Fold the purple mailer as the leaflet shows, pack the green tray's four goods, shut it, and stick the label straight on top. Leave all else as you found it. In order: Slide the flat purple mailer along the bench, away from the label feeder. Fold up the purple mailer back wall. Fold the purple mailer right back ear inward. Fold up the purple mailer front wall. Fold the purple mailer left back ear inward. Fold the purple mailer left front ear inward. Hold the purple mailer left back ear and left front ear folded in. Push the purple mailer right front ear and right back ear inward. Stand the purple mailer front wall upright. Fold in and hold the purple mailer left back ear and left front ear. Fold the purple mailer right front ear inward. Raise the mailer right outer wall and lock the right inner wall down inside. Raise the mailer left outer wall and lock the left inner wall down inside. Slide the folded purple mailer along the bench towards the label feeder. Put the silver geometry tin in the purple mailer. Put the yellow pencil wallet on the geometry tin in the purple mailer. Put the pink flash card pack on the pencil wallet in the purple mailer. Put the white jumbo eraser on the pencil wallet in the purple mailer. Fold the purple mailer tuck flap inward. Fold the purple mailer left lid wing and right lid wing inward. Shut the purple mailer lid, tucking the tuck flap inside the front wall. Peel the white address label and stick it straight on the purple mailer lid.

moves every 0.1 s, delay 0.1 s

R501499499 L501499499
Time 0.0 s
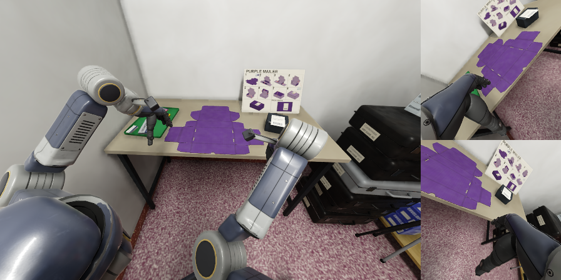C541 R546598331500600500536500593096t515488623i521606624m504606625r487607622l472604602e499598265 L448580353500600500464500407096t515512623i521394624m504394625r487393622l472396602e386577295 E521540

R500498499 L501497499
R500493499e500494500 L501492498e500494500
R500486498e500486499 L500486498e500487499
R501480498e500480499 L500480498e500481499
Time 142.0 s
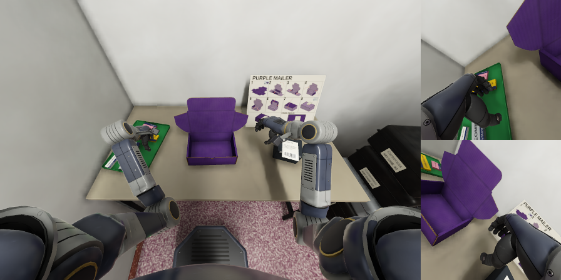C552 R552620349492598519462479590055t515512624i521582625m504582625r487583622l473585609e571627260 L419637351500600500520500402057t515489624i521417625m504417625r488417621l473414609e456627270 E500552

L484501499500481500500t500501500i500499500m500499500r500499500
L484501500500481500500
L484501500500481500500t500501500i500499500m500499500r500499500l500499500
L485501499500481500500
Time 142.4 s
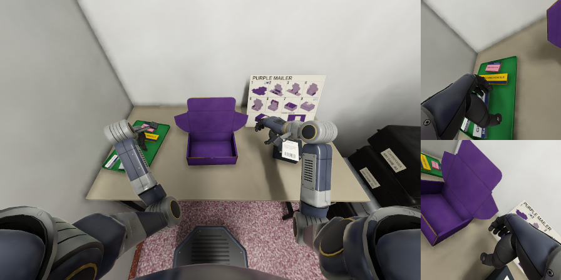C552 R552620349492598519462479590055t515512624i521582625m504582625r487583622l473585609e571627260 L412637351500600500548500412058t515490624i521417625m504417625r488416621l473414609e457626271 E500552

L485502499500481500500t500501500i500499500m500499500r500499500l500499500
L484501499500481501500i500499500
L484501499500481501500t500501500i500499500m500499500r500499500l500499500
L484501499500481500500i500499500
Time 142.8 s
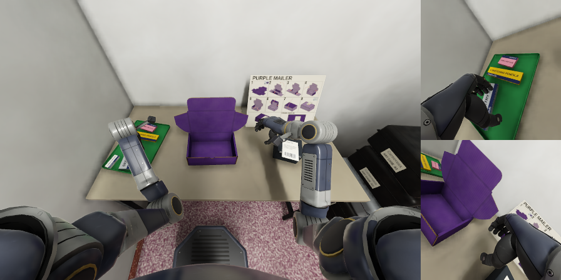C552 R552620349492598519462479590055t515512624i521582625m504582625r487583622l473585609e571627260 L405638351500600500571500430060t515491624i521416625m504416625r488415622l473412609e458625274 E500552

L484501499500481500500t500502500i500499500m500499500r500499500
L484501499500482500500e505491514
L484501499500482500500i500499500m500499500r500499500l500499500
L485501500500481501500
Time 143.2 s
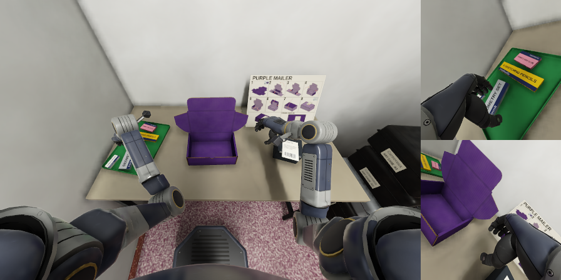C552 R552620349492598519462479590055t515512624i521582625m504582625r487583622l473585609e571627260 L398639351501600500588500452063t515492624i521415625m504415625r488414622l473412609e460621279 E500552

L484501499500481501500i500499500m500499500r500499500
L484501499500481500500
L484501499500481500500t500501500i500499500m500498500r500499500
L484501499500481500500
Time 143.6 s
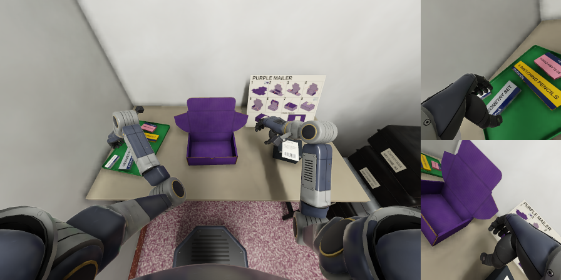C552 R552620349492598519462479590055t515512624i521582625m504582625r487583622l473585609e571627260 L391640351500600500598500480064t515493624i521414625m504414625r487413622l473411609e459617286 E500552

L485501499500483500500
L491500499500489500500
hold
hold
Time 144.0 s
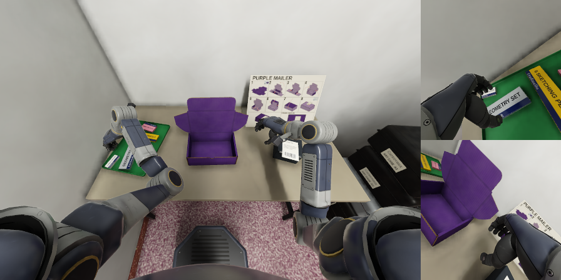C552 R552620348492598519462479590055t515512624i521582625m504582625r487583622l473585609e571627259 L386640351500600500600500500065t515493624i521413625m504412625r487412622l473411609e457614290 E500552

hold
Lt500501500i500499500
Lt500505501i501494501m501497501r500507499l500501500
Lt500511500i501491501m501491501r500528490l502519501
Lt501515499i502486499m502485500r502545466l506544488
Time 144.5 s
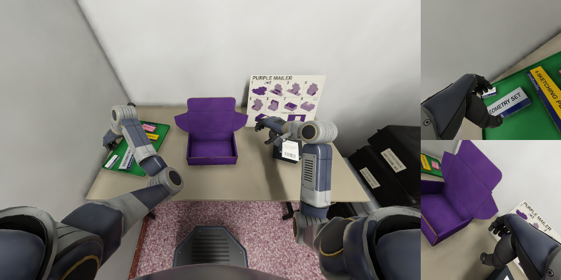C552 R552620348492598519462479590055t515512624i521582625m504582625r487583622l473585609e571627260 L386640351500600500600500500072t514497625i522409626m504410626r487418621l473413610e457614290 E500552

Lt501513498m502485499r503536451l506547464
Li501493498r502516459l503526453
Li501496499
Lm500499500l500497486
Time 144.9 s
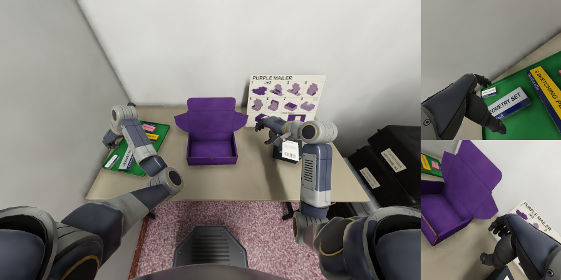C552 R552620349492598519462479590055t515512624i521582625m504582625r487583622l473585609e571627260 L386640351500600500600500500096t515511623i523396624m506394625r490460570l479463568e457614290 E500552

Lr500500498
L500505499t500489501i500512501m500509500l501500498
L500517499t500484501i500516501m500513500
L500520499t500486500i500514500m500513500
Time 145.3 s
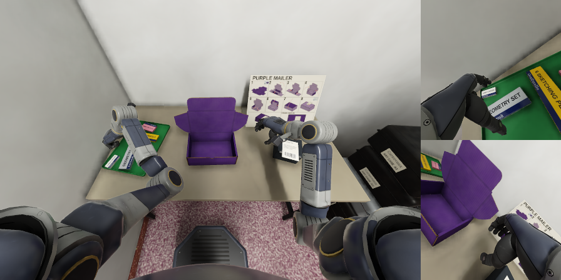C552 R552620349492598519462479590055t515512624i521582625m504582625r487583622l473585609e571627260 L386642351500600500600500500089t515505624i524402625m506399625r490460566l479461561e457615289 E500552

L499511499t500495500i500505500m500511500
Lt500497500i500503500m500505500
Lm500503500
hold
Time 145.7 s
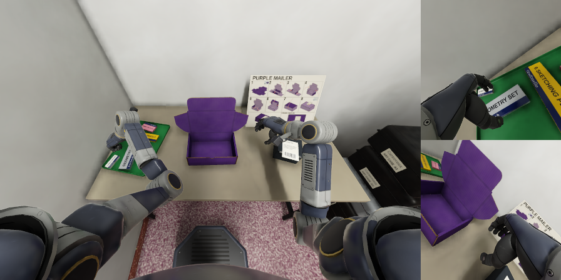C552 R552620349492598519462479590055t515512624i521582625m504582625r487583622l473585609e571627260 L386646351500600500600500500068t515495624i524412625m506412625r490460566l479461560e456616288 E500552

hold
L500517496t500501500i500499500m500499500
L500532494m500499500
L500531495
L500521498
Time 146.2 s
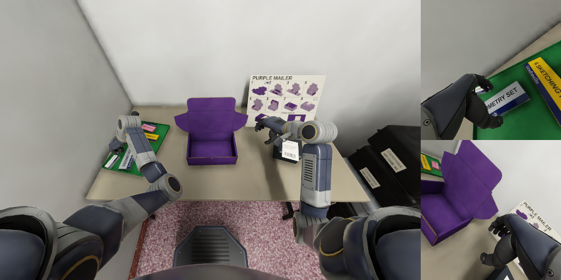C552 R552620349492598519462479590055t515512624i521582625m504582625r487583622l473585609e571627260 L386655349500600500600500500069t515495624i524412625m506411625r490460566l479461560e456619284 E500552

L500513499
L500506499
hold
L500500499
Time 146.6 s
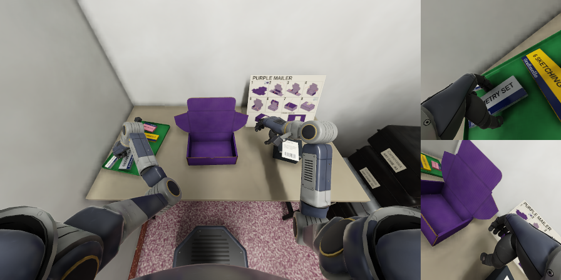C552 R552620349492598519462479590055t515512624i521582625m504582625r487583622l473585609e571627260 L386660349500600500600500500069t515495624i524412625m506411625r490460566l479461560e455620283 E500552

Lt500495500i500505500m500504500
Li500506500m500505500
Lt499495500i500506500m500505500
Lt499495500i500505500m500505500
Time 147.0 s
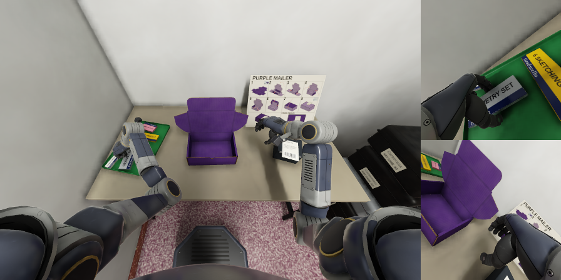C552 R552620349492598519462479590055t515512624i521582625m504582625r487583622l473585609e571627260 L386660349500600500600500500059t515491624i524417625m506415625r490460566l479461560e455620283 E500552

Lt500495500i500505500m500505500
Lt500496500i500505500m500505500
Lt500501500i500500501m500505500
Lt500498500i500501500m500501500
Lt501492500i500503500m500501500r500499498l500500498
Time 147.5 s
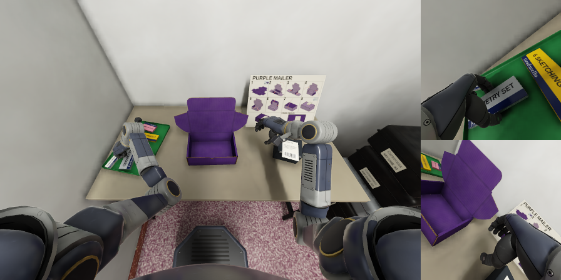C552 R552620349492598519462479590055t515512624i521582625m504582625r487583622l473585609e571627260 L386660349500600500600500500054t515489624i524420626m506420625r490460566l479461560e455620283 E500552

Lt501487499i499505499m500502499r500500497l500500497
Lt501489499m500503499r500500497l501500497
Lt500489499i499506499m500505499r500500497l501500497
Lr500500497
Lr500500497l500500498
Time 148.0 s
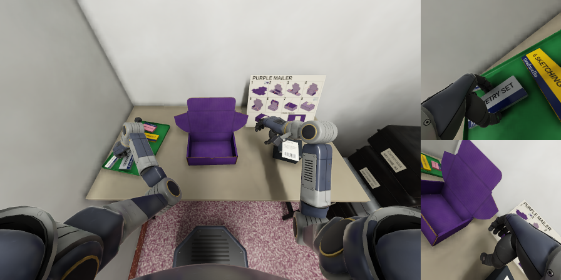C552 R552620349492598519462479590055t515512624i521582625m504582625r487583622l473585609e571627260 L386660349500600500600500500052t515487624i523420625m506420625r490460562l479461556e455620283 E500552

Lr500500497l500500498
L500499499
L500494499r500499497l500499498
L501485499
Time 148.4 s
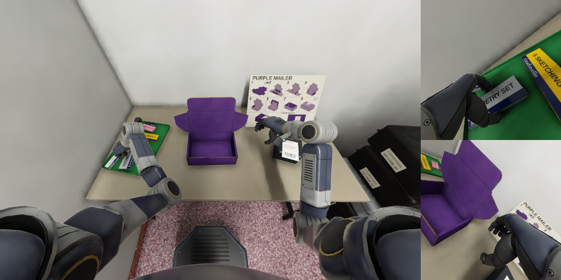C552 R552620349492598519462479590055t515512624i521582625m504582625r487583622l473585609e571627260 L386660349500600500600500500052t515487624i523420625m506420625r490460559l479461554e455620283 E500552

L505469498500503500500
L511457497500506500500i500506500r499499499l500499499e510495504
L523464495500512500500e514501494
L533479492500517500500e513509481
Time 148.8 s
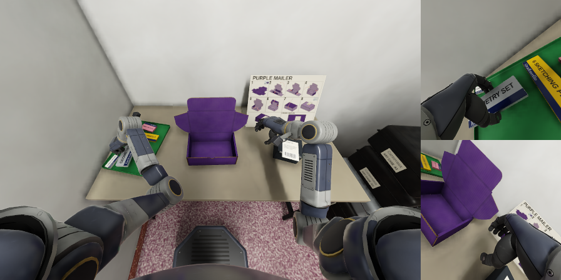C552 R552620348492598519462479590055t515512624i521582625m504582625r487583622l473585609e571627260 L390646349500600500600500494052t515487624i524420625m506420625r490459557l478459552e459619283 E500552

L537489491500519500500r500498499l500499499e510513473
L537493491500519500500e507512473
L537494492500519500500
L537494492500519500500
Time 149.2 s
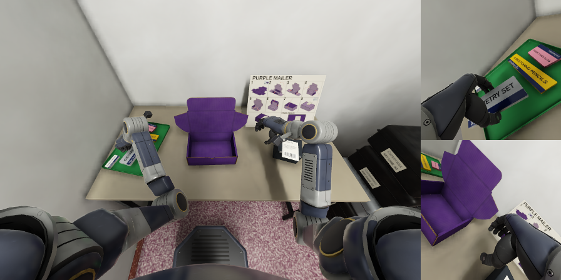C552 R552620349492598519462479590055t515512624i521582625m504582625r487583622l473585609e571627260 L406642345500600500594501466052t515487624i524420626m506420625r490457556l478458551e462625270 E500552

L537493492500519499500
L537493491499519499500
L537493491499519500500
L537493492500519500500
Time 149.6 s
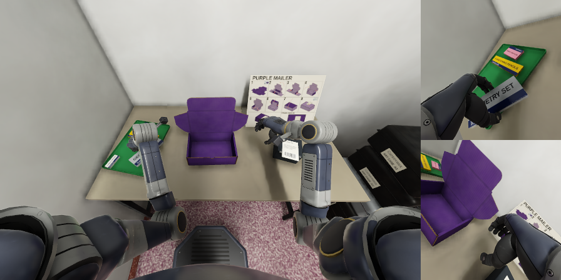C552 R552620349492598519462479590055t515512624i521582625m504582625r487583622l473585609e571627260 L423639342500600500580500440052t515487624i524420626m506420625r490457556l478458551e461629260 E500552

L536494492500519499500
L537494492500519499500
L539494493500519499500
L541495495500519500500
